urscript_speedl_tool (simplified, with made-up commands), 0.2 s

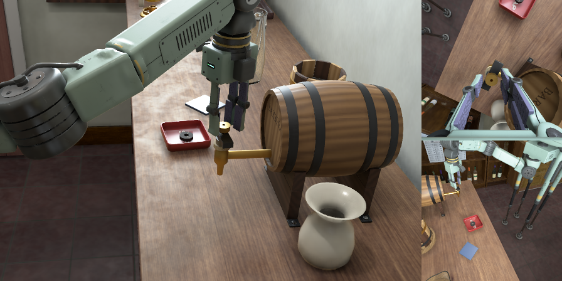R 51 461 819, 0 100 0, 76 0 66, 36. Camera 637, 3 52 85, 100 -6 0

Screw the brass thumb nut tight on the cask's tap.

speedl(in_tool([0.000, 0.000, 0.002, 0.00, -0.02, -2.05]), a=5)
rq_move(177)
